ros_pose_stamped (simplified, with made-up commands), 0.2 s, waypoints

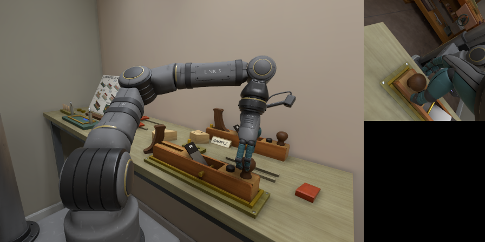R 368 -152 120, 27 3 -96, -95 -11 -28, 57, tips 10 4 104, 19 74 105, 3 74 105. Base. Camera -77 -302 335, 74 62 -27, 65 -76 3
pose: {position: {x: 0.3684, y: -0.1516, z: 0.1205}, orientation: {x: -0.739, y: 0.659, z: -0.091, w: 0.105}}
gripper: {position: 0.0569}
thumb: {thumb_x: 0.0098, thumb_y: 0.0044, thumb_z: 0.1035}
index: {index_x: 0.0186, index_y: 0.0738, index_z: 0.1046}
middle: {middle_x: 0.0030, middle_y: 0.0739, middle_z: 0.1048}
base: {forward: 0.0000, left: 0.0000, turn_left: 0.000}

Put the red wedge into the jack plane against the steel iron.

pose: {position: {x: 0.3692, y: -0.1527, z: 0.1414}, orientation: {x: -0.756, y: 0.640, z: -0.084, w: 0.109}}
gripper: {position: 0.0530}
thumb: {thumb_x: 0.0116, thumb_y: 0.0055, thumb_z: 0.1041}
index: {index_x: 0.0180, index_y: 0.0716, index_z: 0.1053}
middle: {middle_x: 0.0030, middle_y: 0.0717, middle_z: 0.1049}
